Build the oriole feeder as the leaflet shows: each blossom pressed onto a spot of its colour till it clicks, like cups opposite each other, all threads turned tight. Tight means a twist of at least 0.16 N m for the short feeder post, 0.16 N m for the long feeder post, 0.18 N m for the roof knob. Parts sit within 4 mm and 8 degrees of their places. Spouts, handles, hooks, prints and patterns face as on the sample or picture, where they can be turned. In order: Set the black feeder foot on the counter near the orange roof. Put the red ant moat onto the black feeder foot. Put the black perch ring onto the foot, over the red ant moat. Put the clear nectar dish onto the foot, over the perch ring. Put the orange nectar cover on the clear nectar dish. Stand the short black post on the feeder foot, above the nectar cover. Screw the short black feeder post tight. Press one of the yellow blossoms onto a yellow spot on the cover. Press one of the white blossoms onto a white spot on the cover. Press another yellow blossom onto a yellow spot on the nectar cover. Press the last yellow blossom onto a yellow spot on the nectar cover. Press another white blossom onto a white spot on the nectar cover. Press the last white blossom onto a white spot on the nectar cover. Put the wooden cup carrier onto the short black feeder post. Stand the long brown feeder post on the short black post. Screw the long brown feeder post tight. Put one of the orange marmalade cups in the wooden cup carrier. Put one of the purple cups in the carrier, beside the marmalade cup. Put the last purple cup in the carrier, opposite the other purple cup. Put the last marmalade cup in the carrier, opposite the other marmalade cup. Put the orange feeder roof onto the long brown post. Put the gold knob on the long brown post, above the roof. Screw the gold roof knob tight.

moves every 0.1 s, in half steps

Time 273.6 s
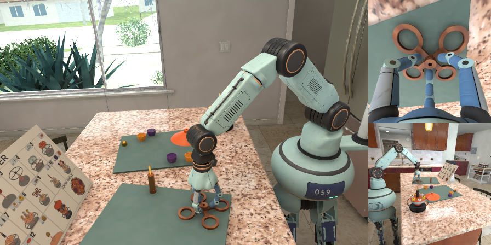C524 R506655431500600500552500415040t500472647i524514646m476514646e571541457

Rt500511500i490494500m510494500
hold
Rt500502499i498499499m502499499
Rt500507497i492495496m508495496
Rt500512494i485491492m515492492
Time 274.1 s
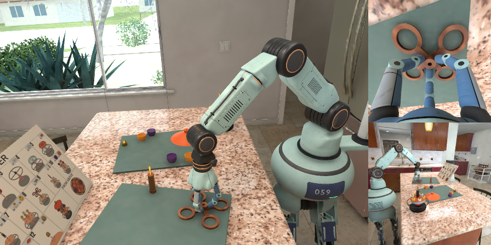C524 R506655431500600500552500415024t500480646i517510646m482510646e571541457

Rt500517492i480489489m520489489
Rt500515493
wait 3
R500498500
R500494500
R501488502
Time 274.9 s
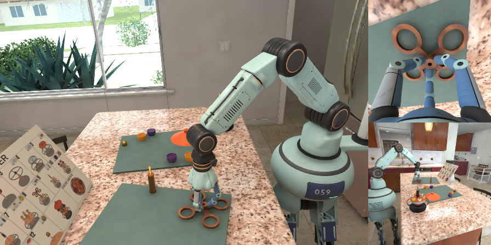C524 R506654431500600500552500415019t500483645i516509645m485509645e571541457

R502482508
R506470527499502498500
R509458554499506498500
R515452575500510500500
R518450586500510500500
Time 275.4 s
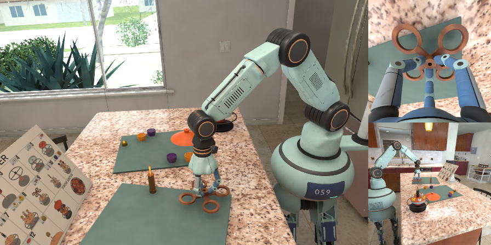C524 R508645441500600500548500413019t500483645i516509645m485509645e576533463

R518450593500510500500
R516450593502512499500
R518452593502512499500
R519452595502512499500
R519452596502510499500
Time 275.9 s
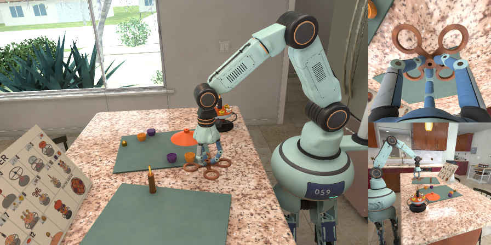C524 R513632467500600500539500408019t500483645i516509645m485509645e586523476

R519452595502510499500
R517452595501512498500
R517452595501512498500
R517452595502512499500
R518452593502510499500
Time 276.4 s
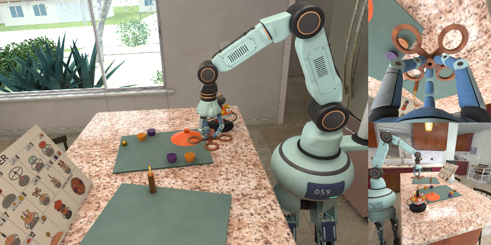C524 R518619493500600500529500404019t500483645i516509645m485509645e595518485

R518452593502510499500
R519452595502512499500
R519452595502512499500
R519452595502510499500
R517454595502510499500i482489489m518491490
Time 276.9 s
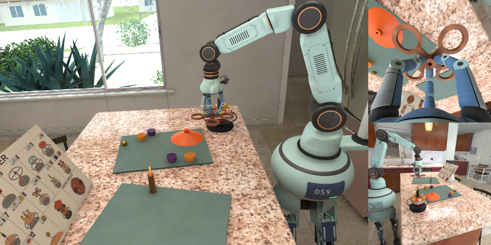C524 R523606518500600500519500402019t500483645i516509645m485509645e600515492

R517456597500512500500
R519462596500512500500
R520468600502512499500
R521478602502512499500
R519490605502512499500
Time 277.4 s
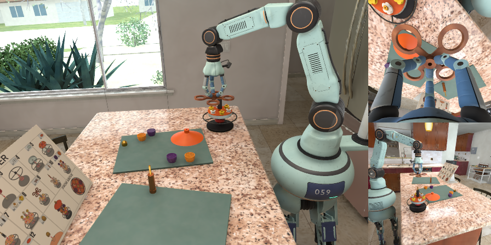C524 R528596545500600500508500400019t500483645i516509645m485509645e600516501

R519502605501512498500
R519512605502512499500
R521518604502514499500
R521520602502514499500
R520520598502512499500
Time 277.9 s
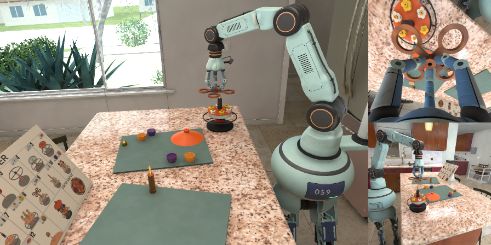C524 R533599574501600500495500400019t500483645i516509645m485509645e595521516

R519520595502510499500
R516516579500508500500
R511512555501508502500
R507506531
R503502512
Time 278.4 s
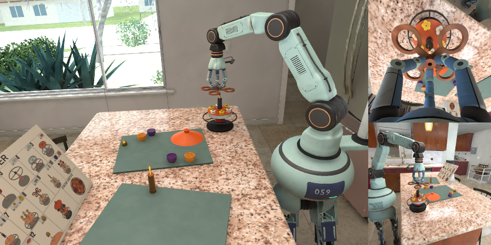C524 R537603592500600499488499401019t500483645i516509645m485509645e592526527

R501500502502500499500
hold
hold
hold
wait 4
R509510502499504498500
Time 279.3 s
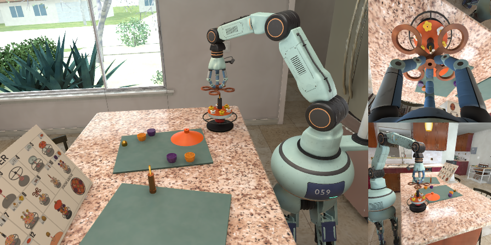C524 R537603593500600500488500401019t500483645i516509645m485509645e592526527

R518518505501508498500
R516522504
R506522500
R502518499500502500500
R500512500
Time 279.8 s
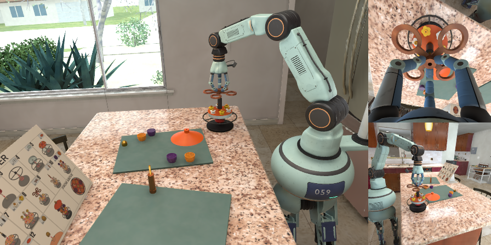C524 R540608593501600501484501401019t500483645i516509645m485509645e593526528

R500506500
R500502500i481489489m517490491
hold
hold
R500516500
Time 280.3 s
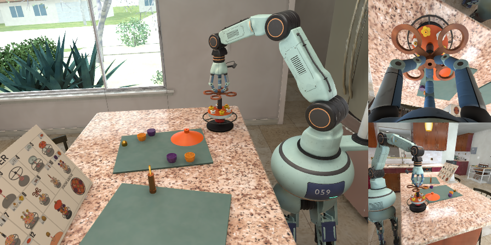C524 R540609593501600501484501401019t500483645i516509645m485509645e593526528

R500532500
R500532500
R500524500
R500512500
hold
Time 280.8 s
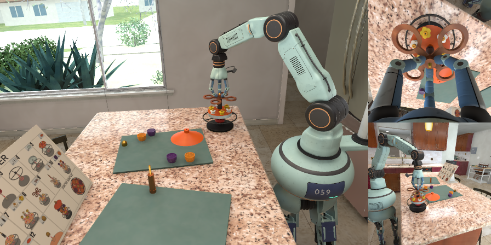C524 R540615593501600501484501401019t500483645i516509645m485509645e591527529

hold
Rt500511495i485492492m513493493
Rt500504499i495497498m505497498
Rt500499500i501500500m499500500
R500502500500498500500t500497500i503502500m497502500
R500502500t500495500i504503500m496502500
R500500500t500492500i506504500m494504500
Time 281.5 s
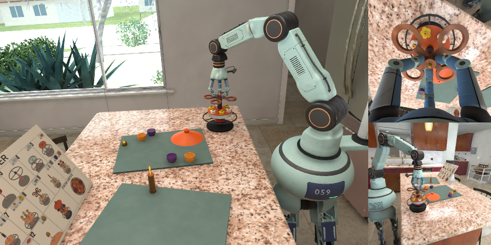C524 R540615593501600501484501401028t500478646i519511645m481511646e591527529

R500496500500502500500i505503501m495503501
R500490500
R500482500
R500472500
R496448495500498500500
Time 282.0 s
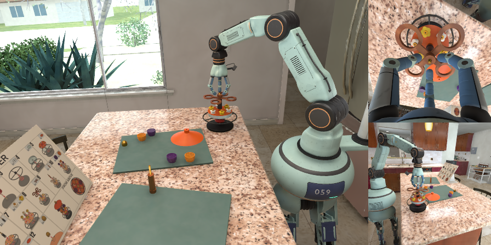C524 R540610593501600501484501401038t500473646i523514646m477513646e592527528

R489426484500496500500
R477428463500490500500
R465446441500486500500
R453472422499482498500
R446496413498478499500
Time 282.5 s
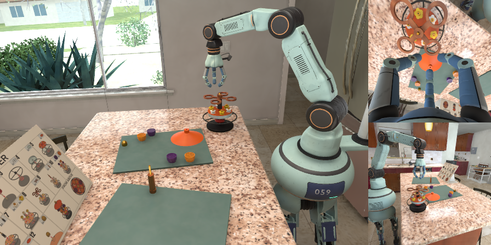C524 R531596578502600501496501400038t500473646i523514646m477513646e593523520

R446510411498478501500
R446514411499478502500
R447516409498478501500
R445516408498478501500
R445516410498478501500
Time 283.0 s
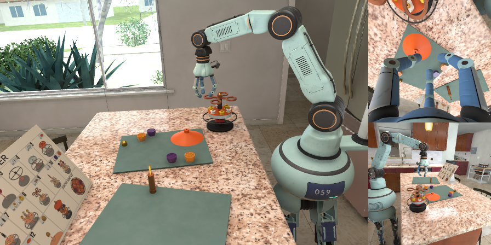C524 R516600554501600501517500402038t500473646i523514646m477513646e588522509

R448516411498478501500
R448516411499478502500
R445516410501478502500
R445516410500480500500
R445516408498478501500
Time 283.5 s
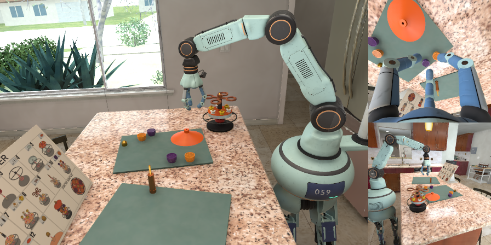C524 R502605529501600501537501407038t500473646i523514646m477513646e582524501

R446516411499478502500
R446516411499478502500
R448516411498478501500
R447516409498478501500
R445516410499478502500
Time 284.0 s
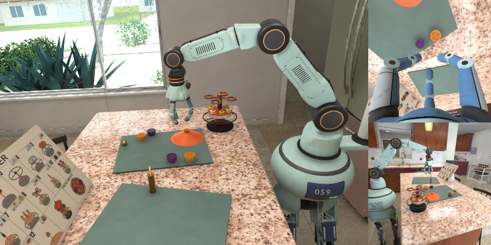C524 R487609504500600501556500417038t500473646i523514646m477513646e572531493

R445516410499478502500
R448516411498478501500
R448516411498478501500
R445518410498478501500
R446518411499480502500
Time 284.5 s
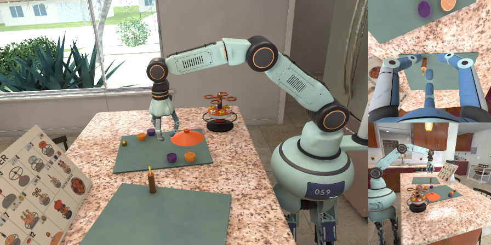C524 R472613479500600500572500431038t500473646i523514646m477513646e560543484

R446518413499480502500
R452520418501480502500
R456526425501482502500
R461530434498484501500
R475532461498490501500
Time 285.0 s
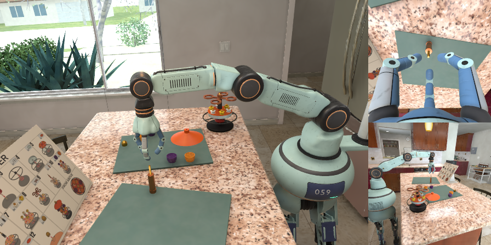C524 R460620459500600500583500444038t500473646i523514646m477513646e546565475

R489532484
R498516494
R499504498
hold
hold
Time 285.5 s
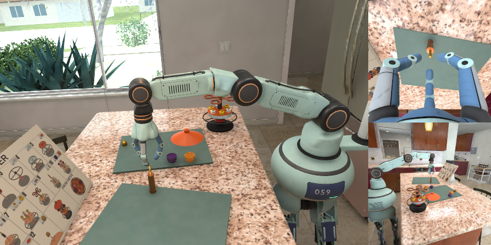C524 R460623458499600500583500444038t500473646i523514646m477513646e545568474

hold
R501500502
hold
hold
hold
R500512500
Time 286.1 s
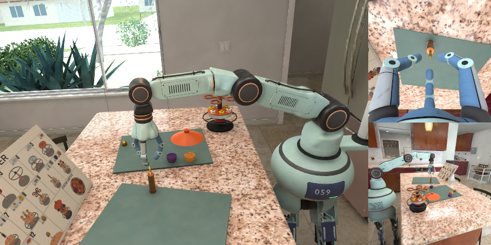C524 R460623458499600500583501444038t500473646i523514646m477513646e545568474

R500526500501500498500
R500542500
R500552500
R500554500
R500556500
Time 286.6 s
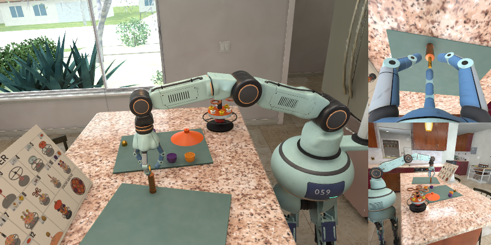C524 R460635458500600500583500444038t500473646i523514646m477513646e545569473

R500552500
R500544500
R500534500
R500524500
R500512500
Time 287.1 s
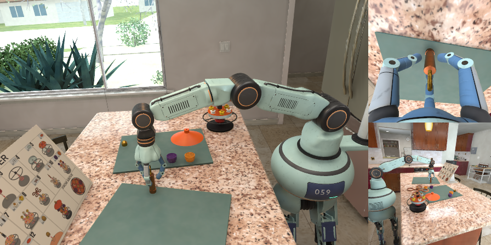C524 R460646458500600500583500444038t500473646i523514646m477513646e544571473

hold
hold
Rt500505500i495497500m505497500
Rt500511500i490494500m510494500
Rt500511500i490494500
